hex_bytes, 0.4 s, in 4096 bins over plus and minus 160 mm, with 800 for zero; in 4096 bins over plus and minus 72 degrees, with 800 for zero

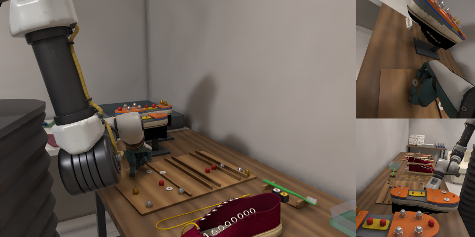R -149 414 924, 0 100 0, 5 0 100, 17, tips 17 24 106, 17 69 107, 7 44 75, -10 41 66, -21 39 59. Base. Camera 418, 0 24 97, 100 1 0

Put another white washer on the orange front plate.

7FD7EE808800800800D528078297F980C7DF808800800800800800800800800800800800800
